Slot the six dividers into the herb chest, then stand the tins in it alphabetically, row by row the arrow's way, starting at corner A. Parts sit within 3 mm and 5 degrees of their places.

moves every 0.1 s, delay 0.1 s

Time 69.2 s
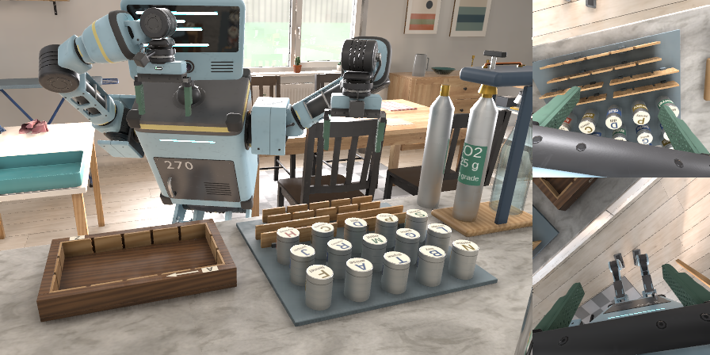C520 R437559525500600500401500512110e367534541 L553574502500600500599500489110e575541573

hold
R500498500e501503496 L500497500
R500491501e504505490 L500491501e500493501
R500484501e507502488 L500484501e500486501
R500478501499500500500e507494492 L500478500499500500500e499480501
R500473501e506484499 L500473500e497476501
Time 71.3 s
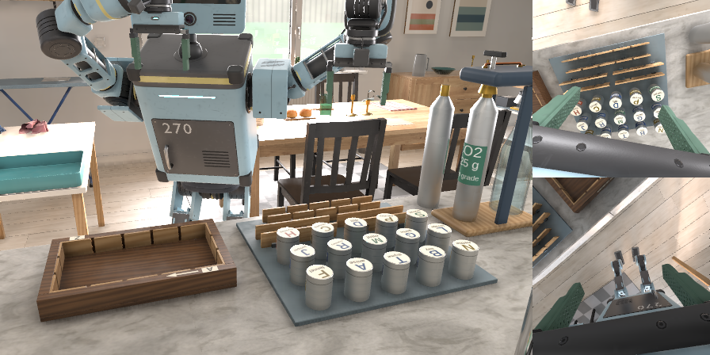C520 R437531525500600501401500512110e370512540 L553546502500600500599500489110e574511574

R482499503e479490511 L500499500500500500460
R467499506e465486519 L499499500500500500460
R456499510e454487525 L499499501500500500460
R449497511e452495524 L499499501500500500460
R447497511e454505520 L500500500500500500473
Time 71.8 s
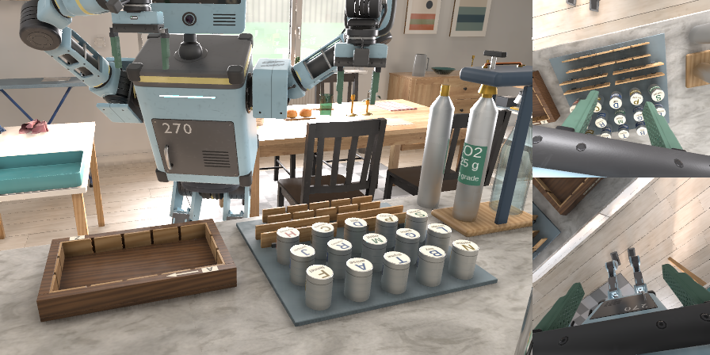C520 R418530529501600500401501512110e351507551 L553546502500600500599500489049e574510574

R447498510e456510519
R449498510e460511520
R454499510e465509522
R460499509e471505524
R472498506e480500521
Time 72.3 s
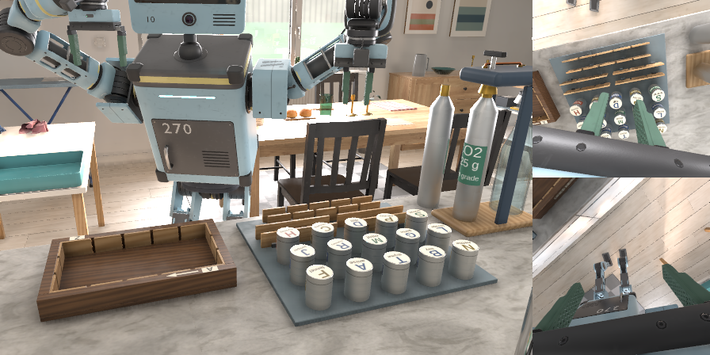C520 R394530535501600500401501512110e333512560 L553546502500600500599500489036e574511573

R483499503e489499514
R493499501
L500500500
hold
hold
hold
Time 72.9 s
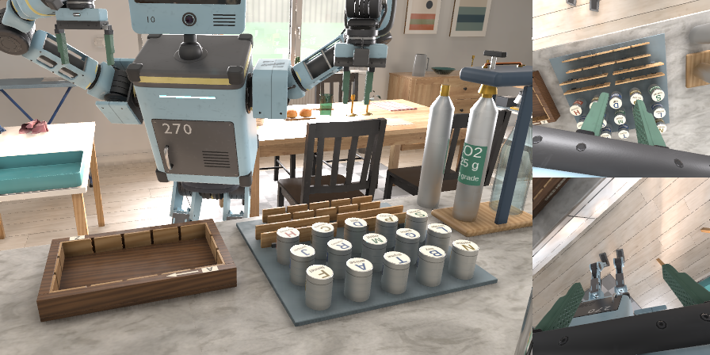C520 R387530536500600500401500512110e327512567 L553546502500600500599500489036e574511574

L501500501
L503502502500501499500
R500500500 L506504504500502499500e502500506
L509505507500504498500e503500509
L511507509500505498500e504501512
L513510511500506498500e506503514
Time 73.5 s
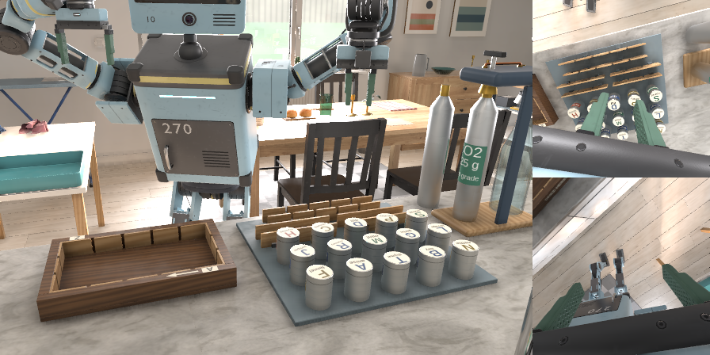C520 R387530536500600500401500512110e327512567 L555547504502600500599498486036e575511576

L514512513500508497500e507505516
L515514516501509497500e507506518
L516517517501510497500e507507519
L515520518501511498500e508509520
L513523519502513498500e508511520
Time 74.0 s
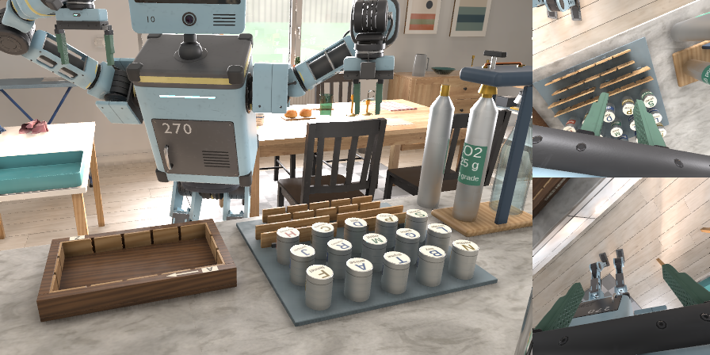C520 R387530536500600500401500512110e327512567 L563555511507600500596494471036e578514585

L512525519502515499500e508512519
L509526519502516500500e508514519
L505528519502516500500e508516518
L501530519502517500500e508517516
L498529517502518501500e508518514
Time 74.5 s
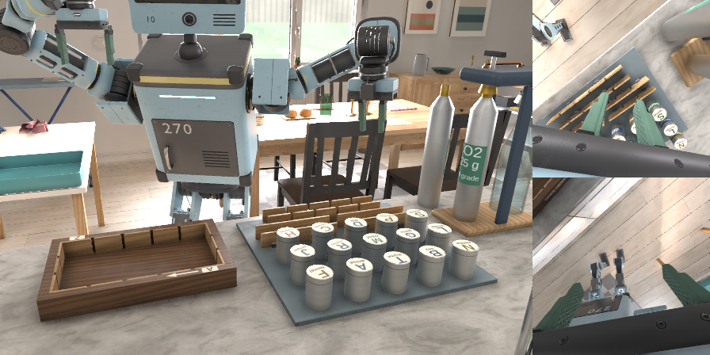C520 R387530536500600500401500512110e327512567 L569571523508600501582494443036e584523597

L495529515502519502500e507519512
L492529514502519502500e506519510
L489526512501519502500e506520508
L487524510501519502500e506518508
L486522509501518502500e505517505
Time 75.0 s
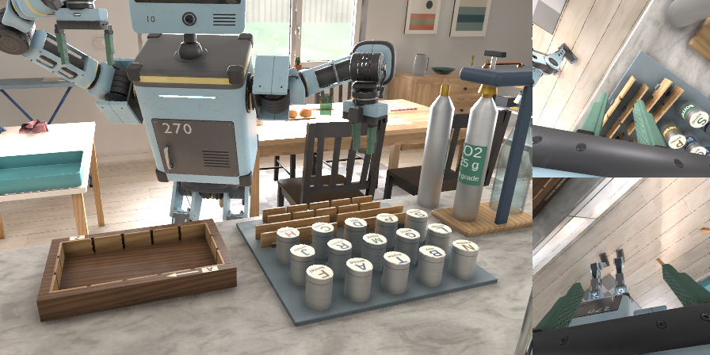C520 R387530536500600500401500512110e327512567 L566585530505600501559498419036e587532602

L486519508500516502500e503514504
L487516507500514502500e503513504
L487514506500513502500e503511503
L489511504500511502500e502509501
L492508503500508502500e501507500
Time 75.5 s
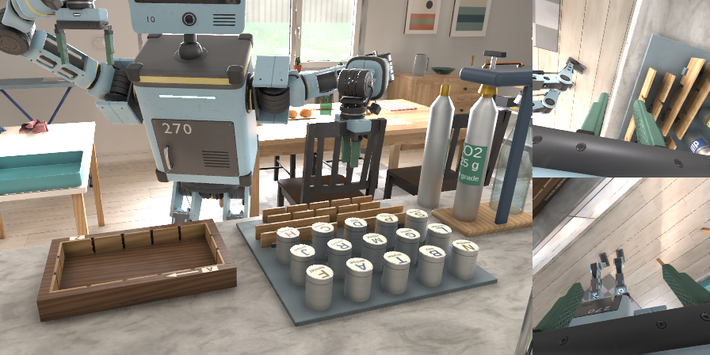C520 R387530536500600500401500512110e327512567 L558595534502600500533500406036e589539604

L494505502500505501500e501504500
L497502501e501502500
L499501500500501500500
hold
hold
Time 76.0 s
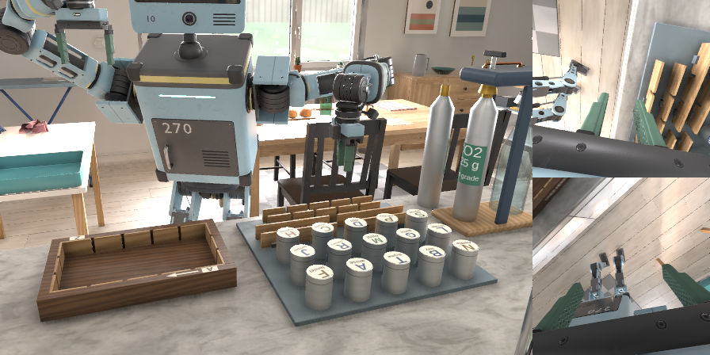C520 R387530536500600500401500512110e327512567 L556598535500600500524500403036e590542604

hold
B504497501
B514491505
B527483509
B538476513
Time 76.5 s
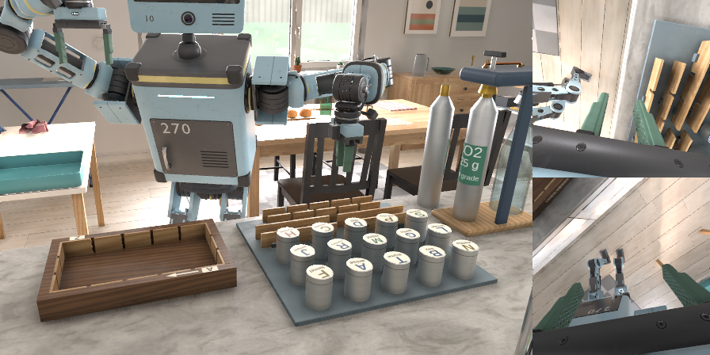C520 R386529533500600500401500511110e326512564 L554598533500600500525500403036e588542602

B545472515
B547470516
B545471515
B540474513
B531480510
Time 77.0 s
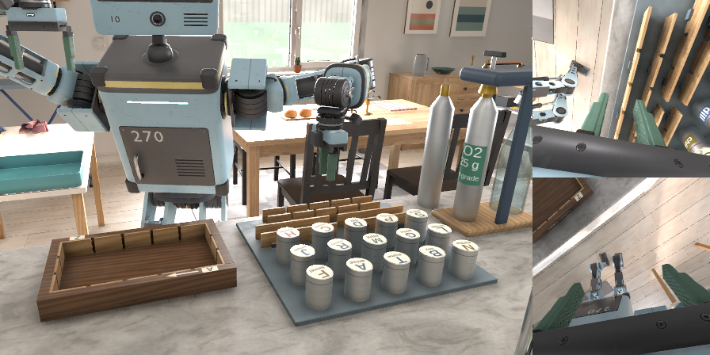C520 R371530504500600501400500505110e309512531 L539598514500600500531500405036e568542586

B519488507
L502500503 B507496503
hold
hold
hold
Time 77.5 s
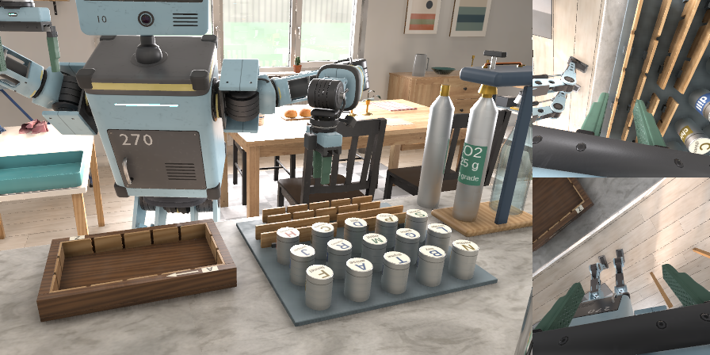C520 R370530499500600500400500504110e307512524 L537598512500600500532500405036e565542583

hold
hold
hold
L501501501
L500507500
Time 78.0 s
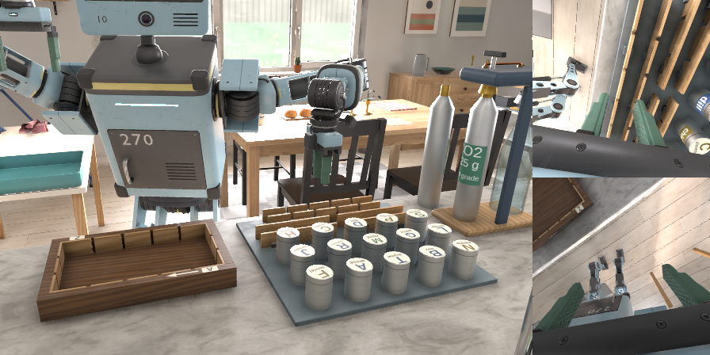C520 R369530499500600500400500504110e307512524 L537598511500600500532500405036e565542583

L499515500
L500526501
L500534501
L500534501
L500529500
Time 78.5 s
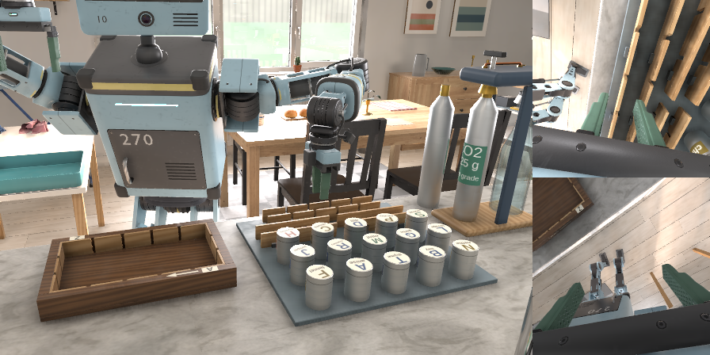C520 R369530499500600500400500504110e307512524 L537610512500600500532500405036e565541582

L500521500
L500514500
L500507500
L500502500500500501500
hold
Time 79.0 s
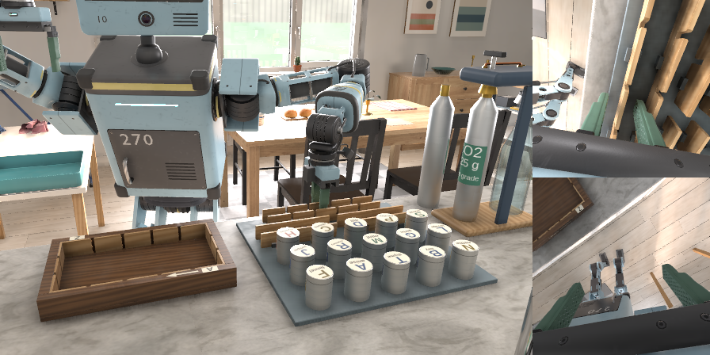C520 R369530499500600500400500504110e307512524 L537619512500600500532501405036e566542580

L500499500500500500464
hold
hold
hold
hold
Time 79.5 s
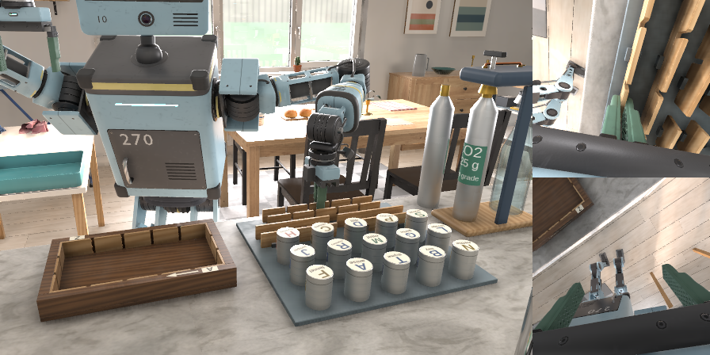C520 R369530499500600500400500504110e307512524 L537619512500600500532501405005e566542580

hold
L500499500
L500492500
L499483500
L496470498e500501505
L490461494e502506499
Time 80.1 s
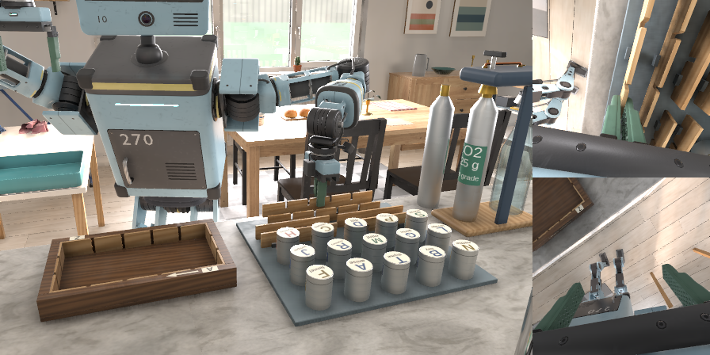C520 R369530499500600500400500504110e307512524 L537613512500600500532500405004e565541581

L477466486499500501500
L465478478
L458490474500500501500
L455498472
L454501472500500501500
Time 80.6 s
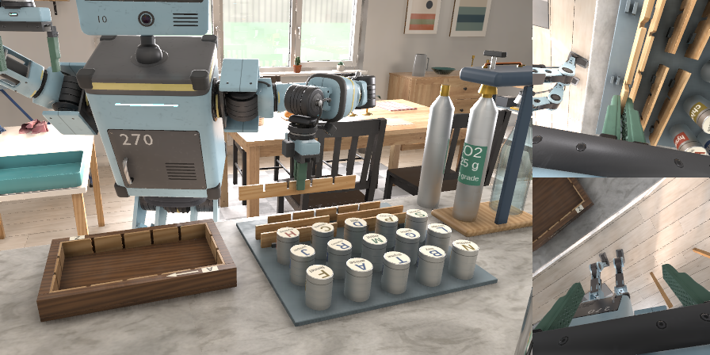C520 R369530499500600500400500504110e307512524 L520600502499600500532500405004e568551566

L455502472
L455502472499500501500e481530439
L454501472
L454501473500500501500e472515445
L454502473e471503450
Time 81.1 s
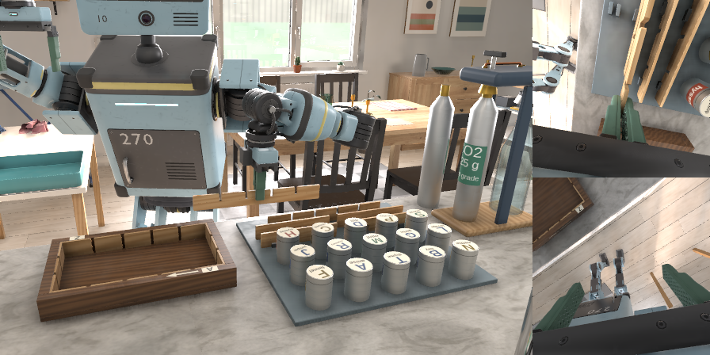C520 R369530499500600500400500504110e307512524 L493601486497600500532500405004e555570526

L454501472499500501500e471495455
L454501472e470491459
L454501473500500501500e466494461
L454501473500500502500e464493465
L455502473e463491468
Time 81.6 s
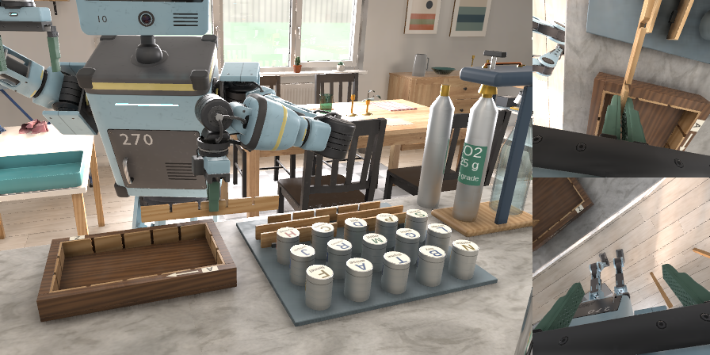C520 R369530499500600500400500504110e307512524 L470602472496600499532501405004e541568507

L455501472499500501500e461492471
L455501473499500501500
L455500473
L460501476499500501500
L466501480
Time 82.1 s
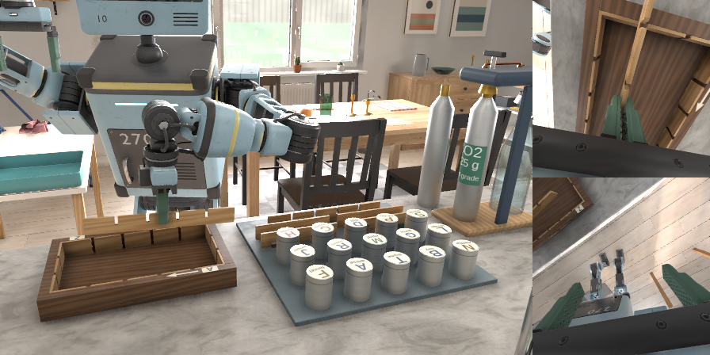C520 R369530499500600500400500504110e307512524 L443602457495600499532500405004e514565490

L477501485
L486500491
L494500496
hold
hold
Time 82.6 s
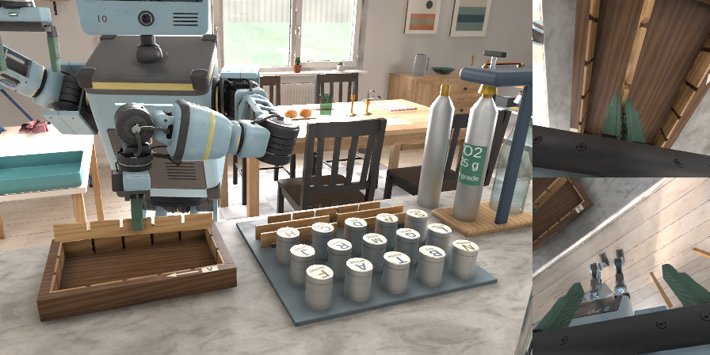C520 R369530499500600500400500504110e307512524 L436603452495600498532500405004e506564487

hold
L499506501
L498512501500501500500
L498514501
L500512501
L502511501
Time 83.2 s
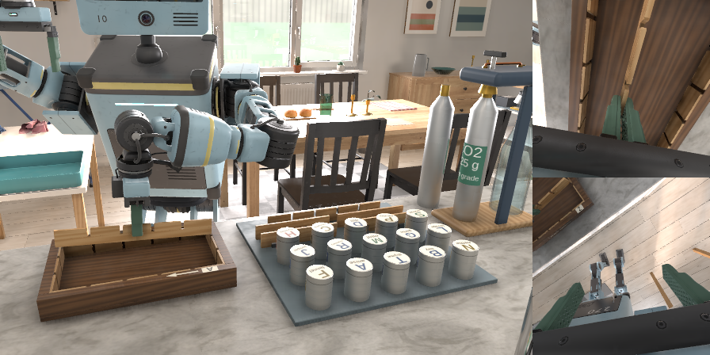C520 R369530499500600500400500504110e307512524 L435607453495600498531500405004e506567488

L503510501
L502509500
L501511500
L500513500501500497500
L499514500502500495500
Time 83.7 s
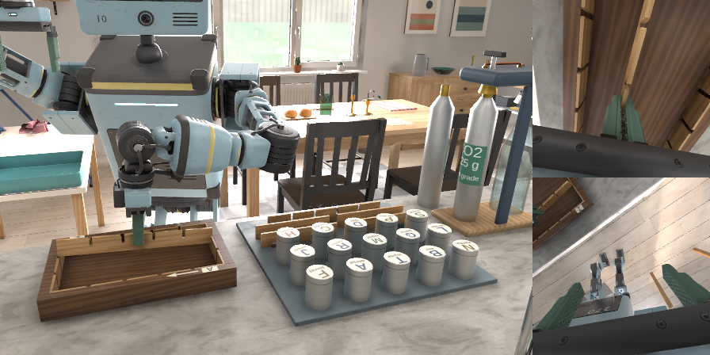C520 R369530499500600500400500504110e307512524 L436613453495600498531500405004e506570488

L499515500502500496500
L500513500
L500508500e500500500
hold
hold
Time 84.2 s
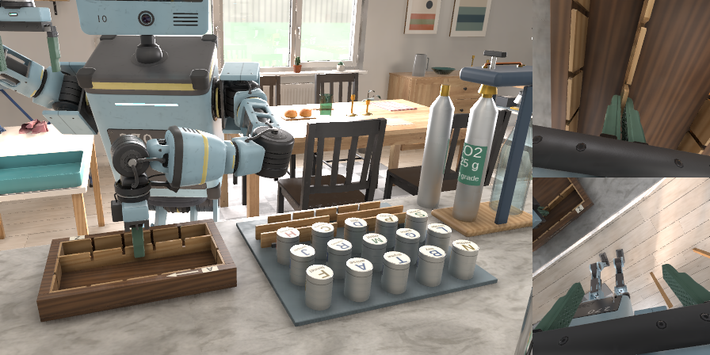C520 R369530499500600500400500504110e307512524 L435618453500600500532500405004e504571488

hold
L500501500500500500516
L500499500
L500492500
L501482500
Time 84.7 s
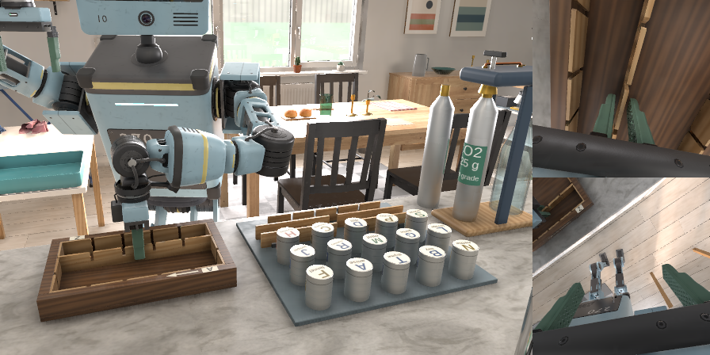C520 R369530499500600500400500504110e307512524 L435619453500600500532500405020e504571488

L504470502
L510462505500500500505
L525470512
L539485519500500500503
L547496522e547499519
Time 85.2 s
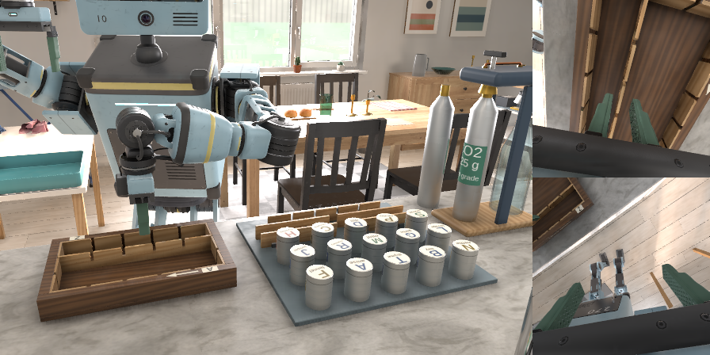C520 R369530499501600500400500504110e307512524 L441604455500600499532499405025e509565488

L548500523501500500503
L547501523
L547501523
L547501523
L547501523500500500505
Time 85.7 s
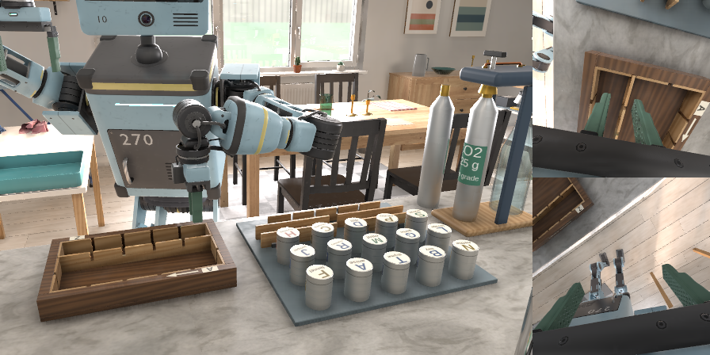C520 R369530499500600500400500504110e307512524 L467603467500600500532500405031e534565501

L547501523
L547501523e535493542
L546501523e532491545
L546501523
L547501523500500499500
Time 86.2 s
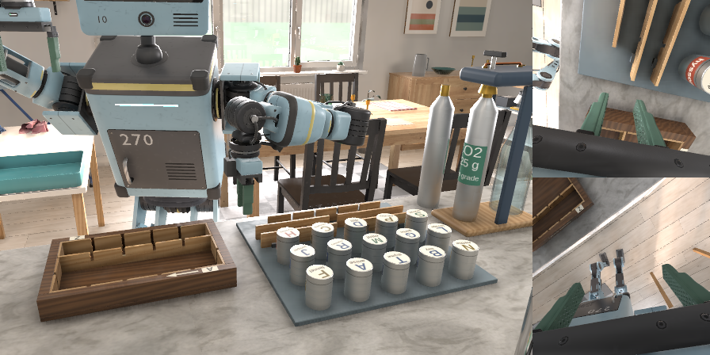C520 R369529499500600500400500504110e307512525 L495603481499600500532500405036e558562529

L547501523
L547500523
L547501523
L546501522
L545501522
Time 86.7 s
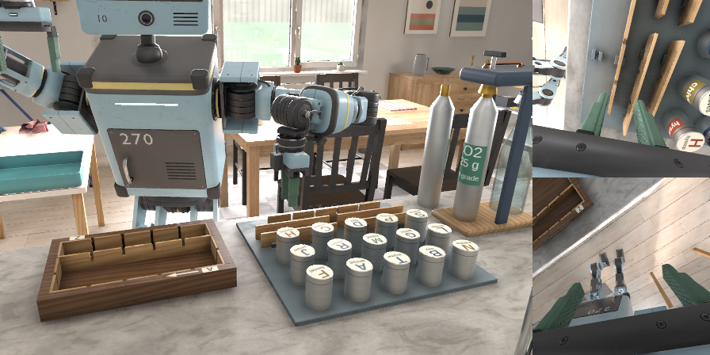C520 R369530499500600500400500504110e307512524 L521604493500600499532500405036e567556557

L541500520
L535500517e499494533
L525501512
L515500507
L506500503
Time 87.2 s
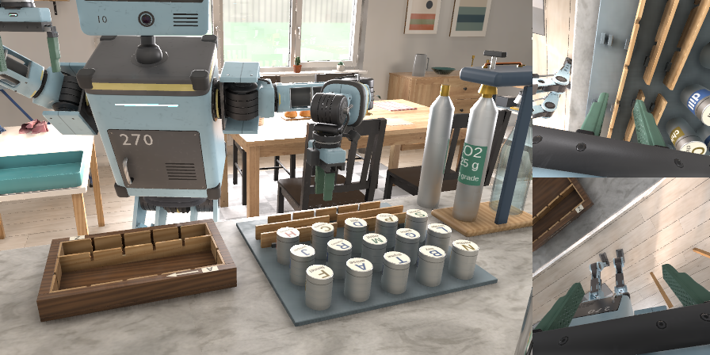C520 R369530499500600500400500504110e307512524 L539605502499600499532500405036e568552574

hold
hold
hold
L500508499
L500517499501499500500
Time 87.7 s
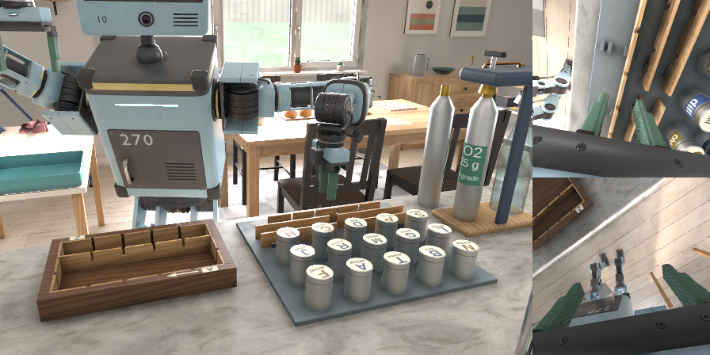C520 R369530499500600500400500504110e307512524 L540606502500600500532500405036e568552574

L500525499
L500528500
L500523500
L500516500
L500508500
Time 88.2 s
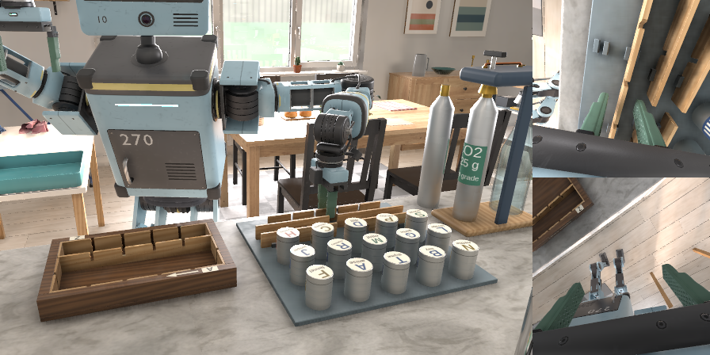C520 R369530499500600500400500504110e307512524 L540617502500600501533501405036e568552573

L500502500
hold
L500500500500500499464
hold
hold
hold
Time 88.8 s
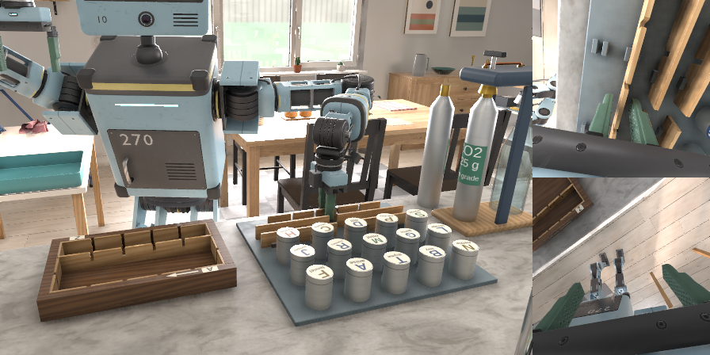C520 R369530499500600500400500504110e307512524 L540619502501600500533500405017e568553573

hold
hold
L500495500
L500488500
L498476498
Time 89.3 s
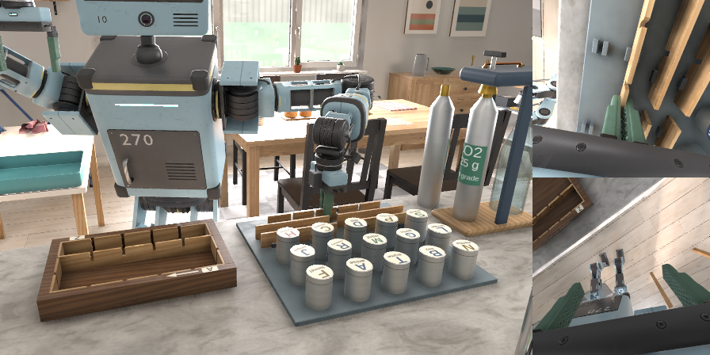C520 R369530499500600500400500504110e307512524 L540617502501600501533500405004e568552573

L494463496500500501500
L484462490
L470472480
L460486473500500501500
L457496470
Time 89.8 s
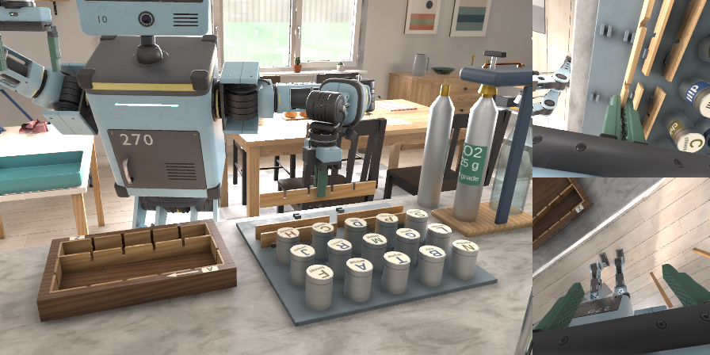C520 R369530499500600500400500504110e307512524 L533602497500600500532500405004e568554565

L456500470
L455501471499500501500e488510448
L455502471e483507448
L456501470e479507449
L455502470500500501500
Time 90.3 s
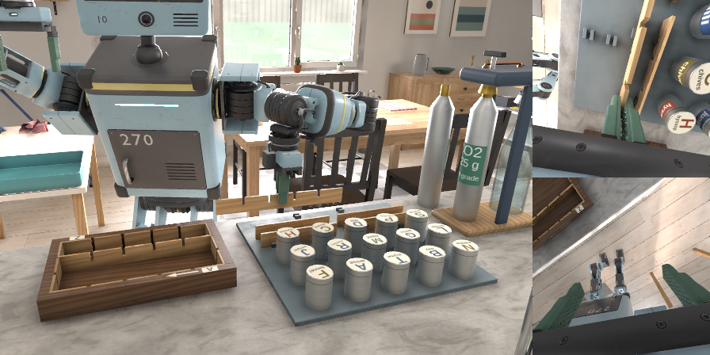C520 R369530499500600500400500504110e307512524 L508601482499600500532500405004e562560536

L455501470499500501500
L455502471
L456501471499500501500
L456501471
L456501470499501501500e464500465
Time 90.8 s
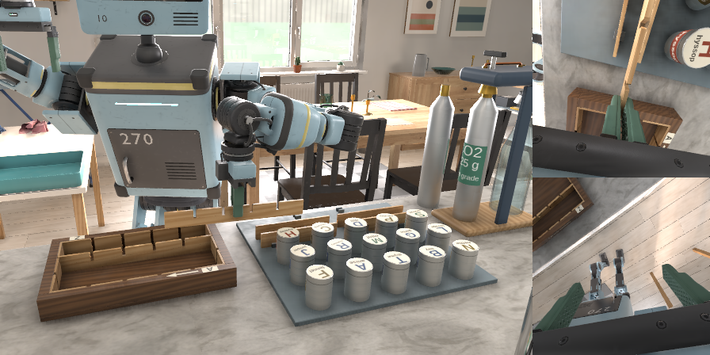C520 R369530499500600500400500504110e307512524 L481602464498600500532500405004e541565507

L455501470e462498468
L455501471499500501500e459498470
L455501471
L456502471499500501500
L458501472
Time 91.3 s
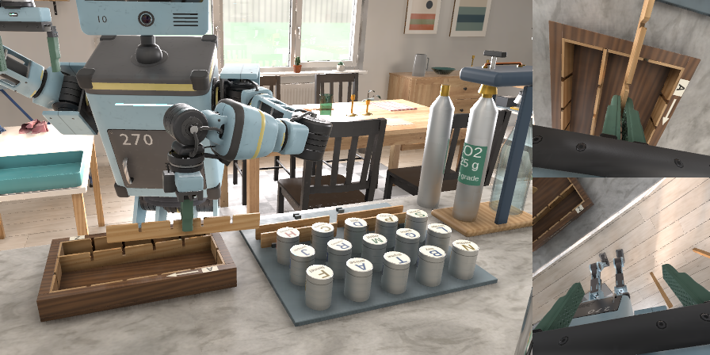C520 R369530499500600500400500504110e307512524 L459602450497600499532500405004e523564494

L463501475
L472501481499500501500
L482501488
L491500493
hold
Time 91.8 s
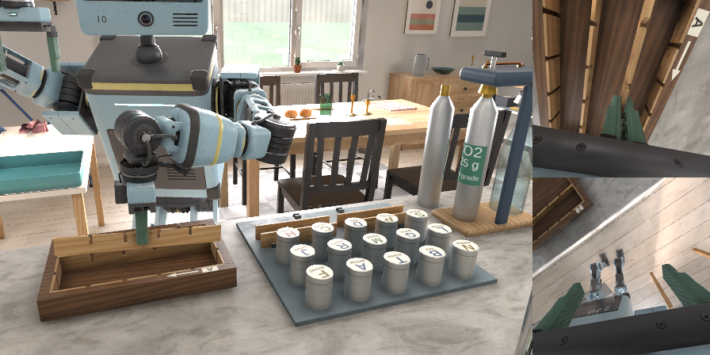C520 R369530499500600500400500504110e307512524 L441603439496600498532500405004e503563486

hold
hold
hold
L500506500
L499512500
L499514500
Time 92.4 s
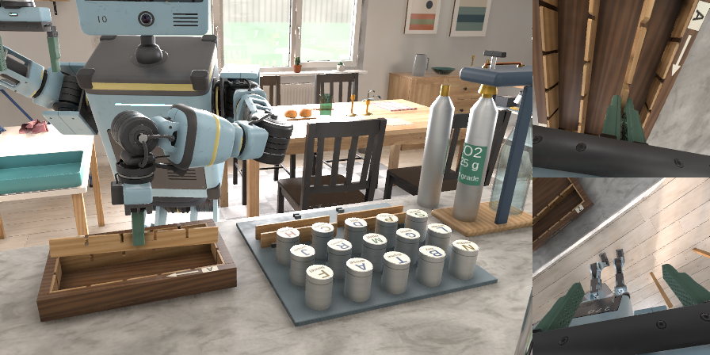C520 R369530499500600500400500504110e307512524 L440604438495600498532499405004e502564486

L500513501
L502511501
L503508501
L502508500
L501511500501500499500
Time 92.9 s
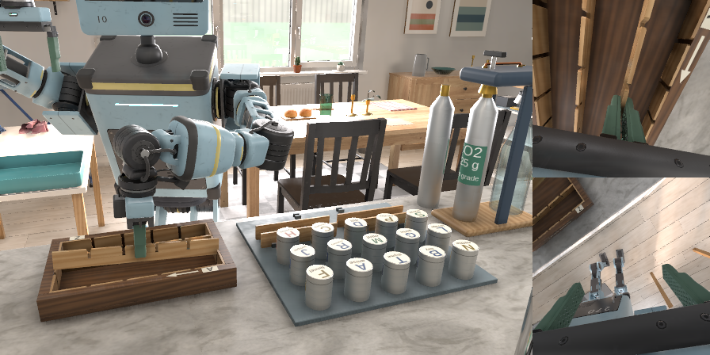C520 R369530499500600500400500504110e307512524 L441610438495600497532499405004e503567487

L500514500502500497500e494501499
L499515500502500495500
L499514500
L499513500
L500508500
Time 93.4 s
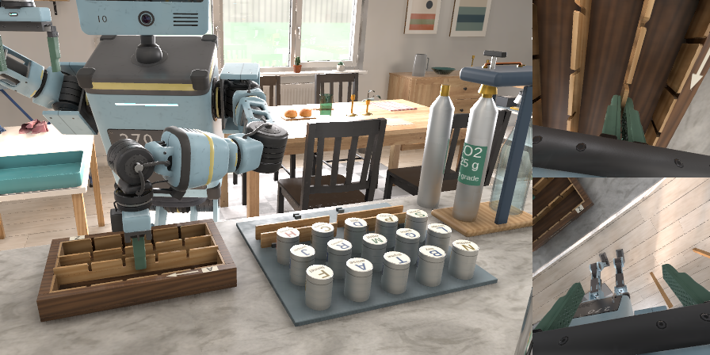C520 R369530499500600500400500504110e307512524 L440618438500600500532500405004e500569487

hold
hold
hold
L500501500500500500516
L500499500
L500493500
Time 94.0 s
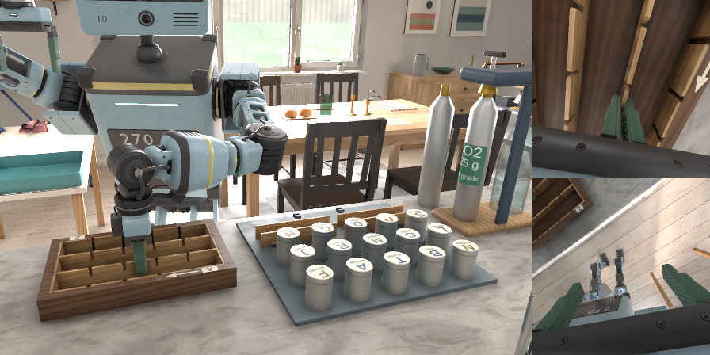C520 R369530499500600500400500504110e307512524 L440618438501600499532499405004e500569486

L500483500500500500505
L504470502
L509463506500500500504
L523471514
L536485522501500500503e541495512
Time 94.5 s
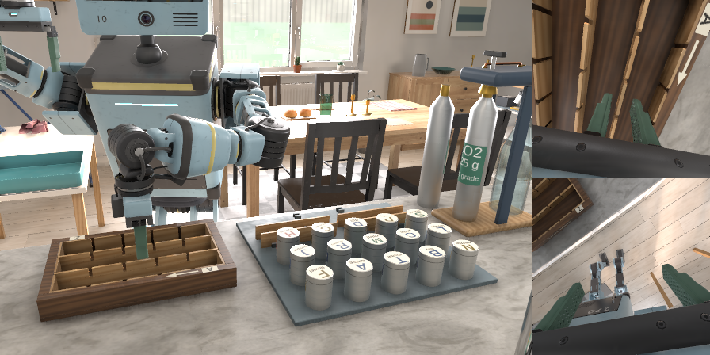C520 R369530499500600500400500504110e307512524 L443605440501600499532499405027e505564487

L543495525e547500517
L545499526500500500503e547502521
L544501527
L544502528501500500503
L544502527
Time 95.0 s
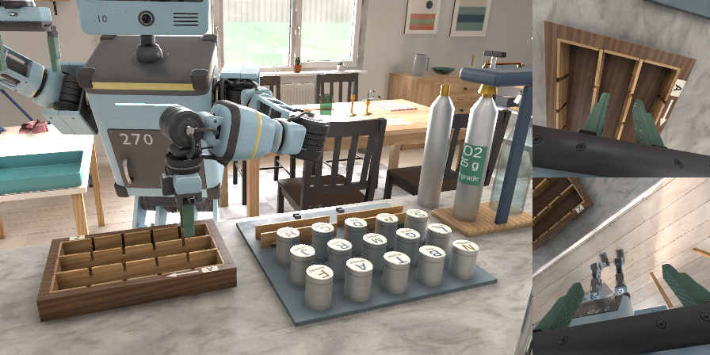C520 R369530499500600500400500504110e307512524 L467603453500600499532499405036e531565499

L544501526
L544501527
L544501527
L543501527
L543501527
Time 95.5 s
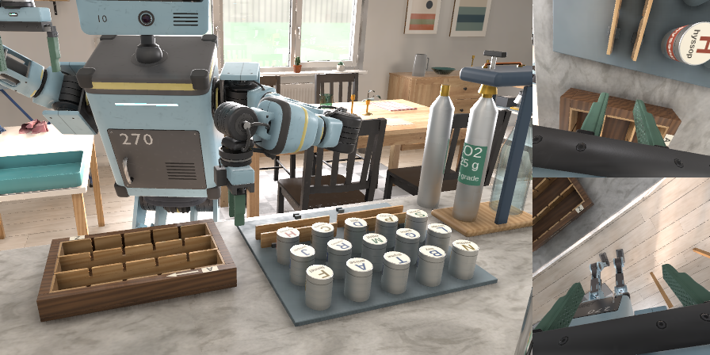C520 R369530499500600500400500504110e307512524 L489604466500600500532500405036e547565513

L544501527
L543501526
L538501523
L531501519
L522500513
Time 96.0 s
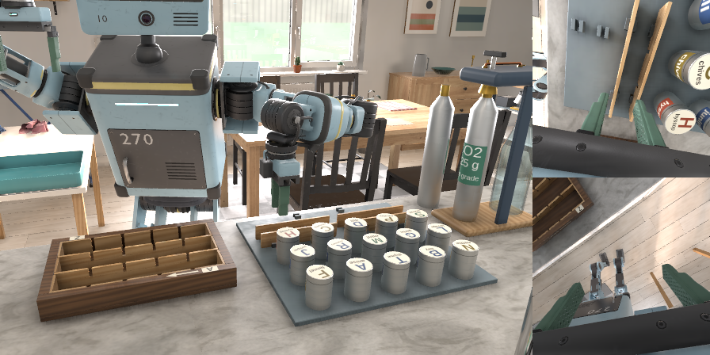C520 R369530499500600500400500504110e307512524 L512604480500600500532500405036e562562537

L513500508
L506500503
hold
hold
hold
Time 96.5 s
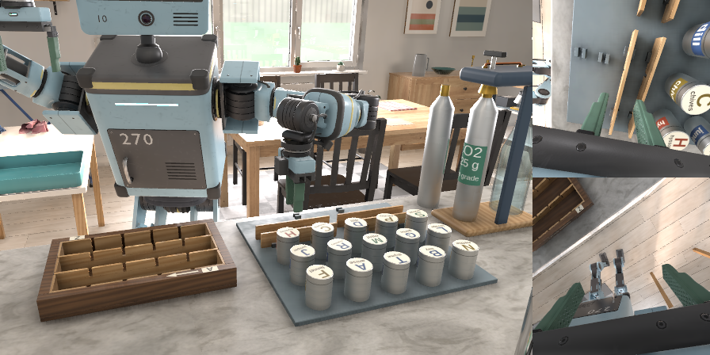C520 R369530499500600500400500504110e307512524 L518604484500600500532500405036e565560545

L500508500
L500517500
L500525501
L500528501
L500524500
